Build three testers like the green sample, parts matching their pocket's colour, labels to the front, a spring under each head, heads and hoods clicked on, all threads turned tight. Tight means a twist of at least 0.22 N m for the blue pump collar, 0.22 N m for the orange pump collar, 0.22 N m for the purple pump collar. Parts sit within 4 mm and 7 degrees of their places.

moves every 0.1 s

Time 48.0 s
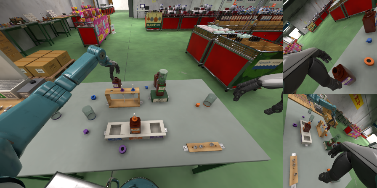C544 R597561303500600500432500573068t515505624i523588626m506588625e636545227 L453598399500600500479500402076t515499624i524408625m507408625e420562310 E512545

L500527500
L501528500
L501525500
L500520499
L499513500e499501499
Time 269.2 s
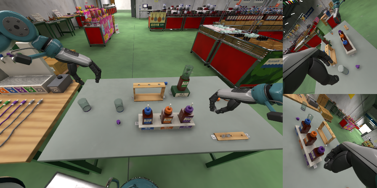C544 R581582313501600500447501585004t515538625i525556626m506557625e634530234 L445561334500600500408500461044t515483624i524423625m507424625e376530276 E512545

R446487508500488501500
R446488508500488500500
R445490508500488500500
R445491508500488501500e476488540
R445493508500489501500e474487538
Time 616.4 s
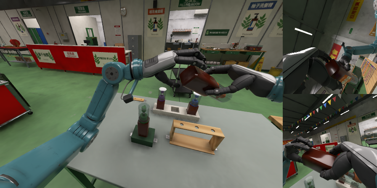C532 R554533321412544521504464593050t515513625i524578625m507578625e621574244 L535524319589543515455583533079t515500625i524407626m507406626e445581307 E515532

R500500501501500499500t503530493 L456488501500500501500
R501501507503498494500 L453489502498498504500
R503502513506497489500 L455491503496496507500
R505502517508496486500 L457493504494495511500
R505503518509496485500 L459495504493493514500
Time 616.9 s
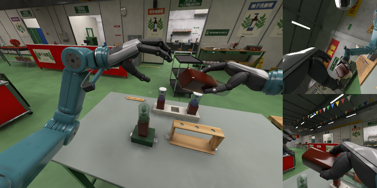C532 R556534327420556522493455589050t516513624i524578625m507577625e619571248 L510520320582555517442578525079t515500625i524407626m507406626e427575308 E515532

R504503518509496484500 L459496504493492515500
R504504518509496484500 L459498506493492515500
R503505518509496484500 L459500507492493515500
R503505518509496485500 L460502507492493515500
R502505518509496485500 L461504507493492515500
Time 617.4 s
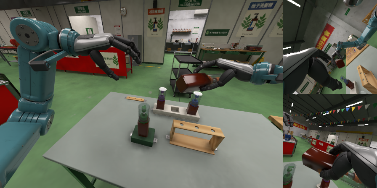C532 R559537337436572527472446579050t516513624i524578625m507577625e616566256 L487521323560578518421561505079t515500625i524407626m507406626e409562307 E515532

R502506517509496484500 L461506507493492515500
R501507517508496484500 L461508508493492515500
R501507517508496484500 L462510509493492515500
R501507517509496484500 L463512509492492515500
R501508517509496485500 L464515509492492515500
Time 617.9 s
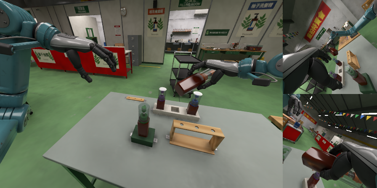C532 R560542347457583535449446567050t516513624i524578625m507577625e612562263 L466527328534593513408536485079t515500625i524407626m507406626e398553301 E515532

R501509516509495485500 L466520509493493515500
R501510516509495484500 L469524509493493515500
R500510515509496484500 L474529507493492516500
R500510515509496485500 L480532506493492515500e485495487
R500511515509496485500 L488530504494494512500e487496488
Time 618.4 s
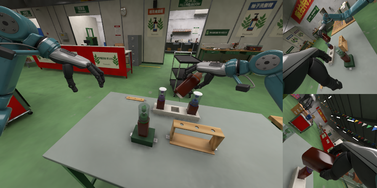C532 R561547356478586547429453553050t516513624i524578625m507577625e608559267 L450542331506600503405507469079t515500625i524407626m507406626e391550295 E515532

R500512514509496484500 L494523502496495509500
R500512514509496484500 L499513501498497505500
R500513514509496485500
R500514514509496485500
R500515513509495484500 L500500500
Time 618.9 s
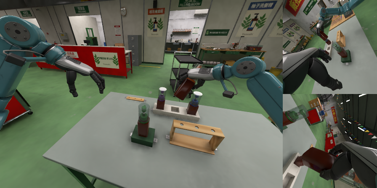C532 R562555364498580560414468540050t516513624i524578625m507577625e605559270 L449547331500600500406500465079t515500625i524407626m507406626e389550294 E515532

R500514512509495484500
R499515512509496485500
R499516511509496485500
R500517511508496485500
R501517511508496485500
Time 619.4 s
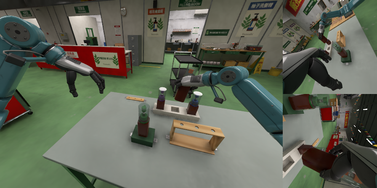C532 R562563371514567573405489529050t516513624i524578625m507577625e602561271 L449547331500600500406500465079t515500625i524407626m507406626e389550294 E515532

R500517511509496485500
R500519511507497488500
R501521512504498492500
R502529516
R503535519
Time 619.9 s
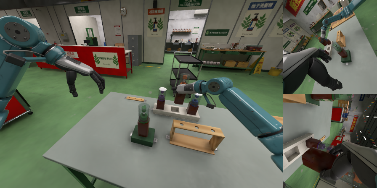C532 R563576379521558579403502524050t516513624i524578625m507577625e599564272 L449547331500600500406500465079t515500625i524407626m507406626e389550294 E515532

R503537518
R503535515
R503528511501500500500
R502519507
R501510503
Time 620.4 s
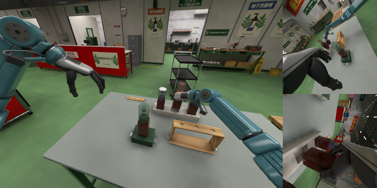C532 R565591385521557579403501524050t516513624i524578625m507577625e592569274 L449547331500600500406500465079t515500625i524407626m507406626e389550294 E515532

hold
Rt501530494i498485498
hold
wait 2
R500499500
hold
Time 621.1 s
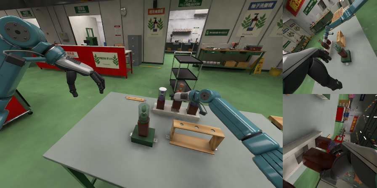C532 R565591385521557579403501524050t516513624i524578626m507577625e592570274 L449547331500600500406500465079t515500625i524407626m507406626e389550294 E515532

R500499500
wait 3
R500503499500499499500
R500506499500498499500
R500508500500498499500
R499508500501498499500
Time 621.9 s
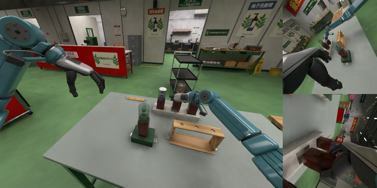C532 R565593385520557580403503522050t516513624i524578626m507577625e592570274 L449547331500600500406500465079t515500625i524407626m507406626e389550294 E515532

R499509499501498499500
R500508499500498499500
R500507500
R500507500t500531493
R500511500
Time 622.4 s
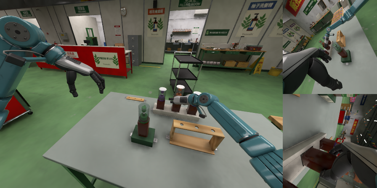C532 R564597385518556580402504520050t516513624i524578626m507577625e591572274 L449547331500600500406500465079t515500625i524407626m507406626e389550294 E515532

R500514500
R500519499
R502522499
R503520499t506529494m499483494
R501505500
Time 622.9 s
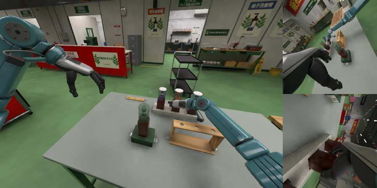C532 R564605385518556580402503520050t515513624i524578626m507578626e589575273 L449547331500600500406500465079t515500625i524407626m507406626e389550294 E515532

R500502499
hold
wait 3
R499501500
hold
hold
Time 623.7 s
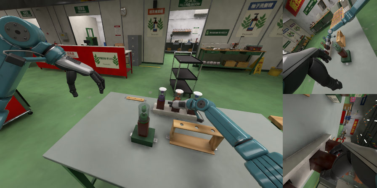C532 R564605385518556580402504520051t515512624i524578626m506577625e589575273 L449547331500600500406500465079t515500625i524407626m507406626e389550294 E515532

hold
Rt500516498i500492499m500492498
Rt501500500i500500501m500499500
Rt500499500i500501500m500501500
Rt500499500i500502500m500502500
Rt500499500i500502500m500502500
Rt500498500i500503500m500503500
R500500500t500494500i500508500m500508500
Ri500507499m500508500
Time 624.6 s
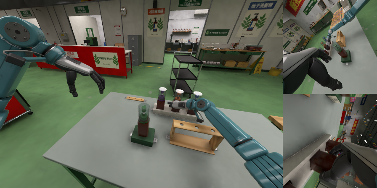C532 R564605385518557580402504520060t515508624i524583626m506582625e588575273 L449547331500600500406500465079t515500625i524407626m507406626e389550294 E515532

Rt500497500
hold
R500497500
R501493500500501501500
R501487500
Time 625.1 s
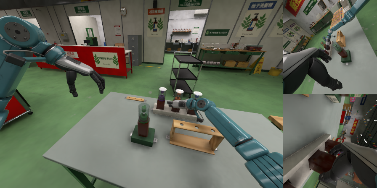C532 R564604385519557580402503520069t515505624i524588625m506588625e589575273 L449547331500600500406500465079t515500625i524407626m507406626e389550294 E515532

R501481500500502501500
R500477500500502501500t500501500e508490500
R500476500500502502500e508489501
R501477500500502502500
R501480500500502501500
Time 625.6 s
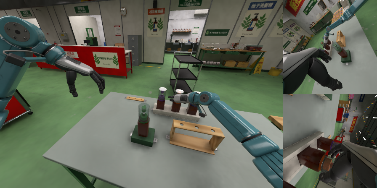C532 R565592385520557580403501524068t515505624i524588625m506588625e592570274 L449547331500600500406500465079t515500625i524407626m507406626e389550294 E515532

R500484500
R500489500500501501500
R500494500
R500498500
hold
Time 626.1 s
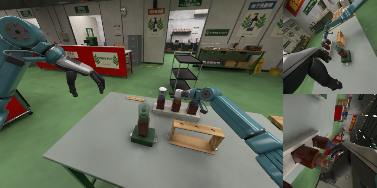C532 R565587385521557579403500525068t515506624i524588625m506588625e593568274 L449547331500600500406500465079t515500625i524407626m507406626e389550294 E515532

Rt500503500i500496500m500497500
Rt500505500i500494500m500495500
Rt500505500i500494500
Rt500505500i500494500m500495500
Rt500505500i500495500m500495500
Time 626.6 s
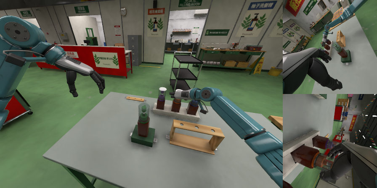C532 R565587385521557579403500525055t515511624i524580625m506582625e593568274 L449547331500600500406500465079t515500625i524407626m507406626e389550294 E515532

Ri500495500m500495500
Rt500504500i500495500m500495500
Rt500504500i500495500m500495500
Rt500499500i500501500m500495500
Rt500501500i500499500m500499500
Rt500506500i500498500m500499500
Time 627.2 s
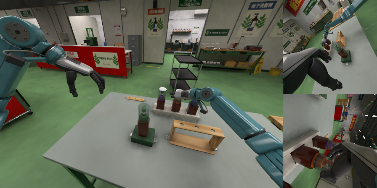C532 R565587385521557579403500525049t515513625i524577625m506576626e593568274 L449547331500600500406500465079t515500625i524407626m507406626e389550294 E515532

Rt501511499i500495500m500497499
Rt501512499m500496499
R500498500i499495499m500495498
R500496500t501511498i499493499m500493498
R500495500
R500495500
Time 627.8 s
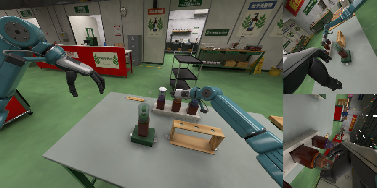C532 R565586385521558579403500525046t516515624i524576625m506576625e593568274 L449547331500600500406500465079t515500625i524407626m507406626e389550294 E515532

hold
R500498500
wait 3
Rt500512499m500495499
hold
R501499500
hold
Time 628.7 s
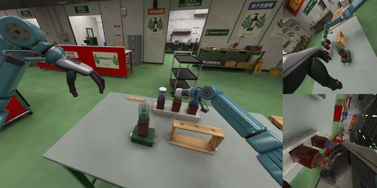C532 R565585385521557579403500525046t516515624i524576625m506576625e594567274 L449547331500600500406500465079t515500625i524407626m507406626e389550294 E515532

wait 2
R500501500
R500503500
R499504500
R499504500
R500503500
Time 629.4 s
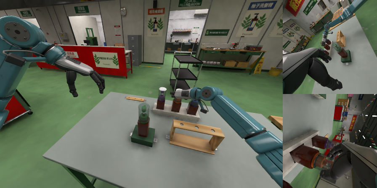C532 R565586385521557579403500525046t516515624i524576625m506576625e593568274 L449547331500600500406500465079t515500625i524407626m507406626e389550294 E515532

R500503500t499509499i500495499m500496499
Rt500503500i500498500m500499500
Rt500499500i500501500m500501500
Rt500499500i500502500m500501500
Rt500498500i500502500m500502500
Rt500498500i500502500m500503500
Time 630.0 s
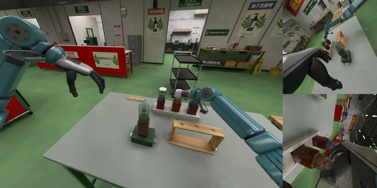C532 R565587385521557579403500525051t515512624i524578625m506578626e593568274 L449547331500600500406500465079t515500625i524407626m507406626e389550294 E515532

Rt500495500i500506500m500507500
Rt500492500i500510500m500510500
Rt500494500
hold
hold
hold
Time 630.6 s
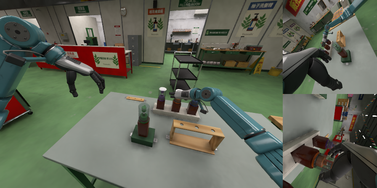C532 R565587385521557579403500525068t515505624i524588625m506588626e593568274 L449547331500600500406500465079t515500625i524407626m507406626e389550294 E515532

R500499498
R498494492
R497488483
R497480473
R497474465
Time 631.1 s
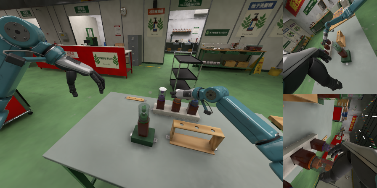C532 R563581376521557579403500526068t515505624i524588625m506588626e599569270 L449547331500600500406500465079t515500625i524407626m507406626e389550294 E515532

R499471462
R502471461
R506471461
R509471461
R511472461
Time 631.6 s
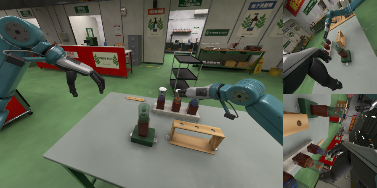C532 R566565355521557579403500526068t515505624i524588625m506588626e613567260 L449547331500600500406500465079t515500625i524407626m507406626e389550294 E515532

R513472461
R516473462
R518474462
R520475462
R522477463
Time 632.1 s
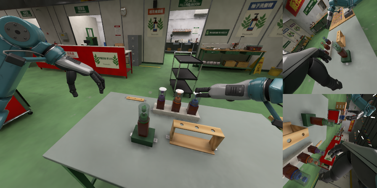C532 R574553336521557579403500526068t515505624i524588625m506588626e624561246 L449547331500600500406500465079t515500625i524407626m507406626e389550294 E515532

R524479464
R524482466e517485464
R520487473
R515492481
R508497490
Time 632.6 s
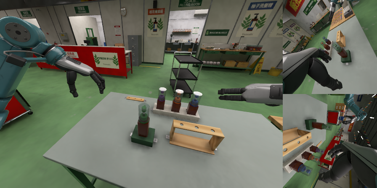C532 R586545319521557579403500525068t515505624i524588625m506588626e632555230 L449547332500600500406500465079t515500625i524407626m507406626e389550294 E515532

hold
hold
hold
hold
hold
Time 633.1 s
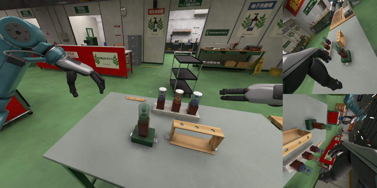C532 R586545319521557579403500525068t515505624i524588625m506588626e633555229 L449547332500600500406500465079t515500625i524407626m507406626e389550294 E515532

hold
hold
hold
hold
hold
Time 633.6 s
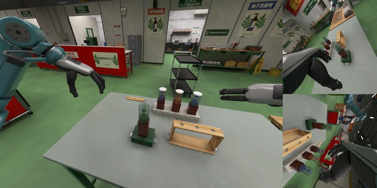C532 R586545319521557579403500525068t515505624i524588625m506588626e633555229 L449547332500600500406500465079t515500625i524407626m507406626e389550294 E515532

done
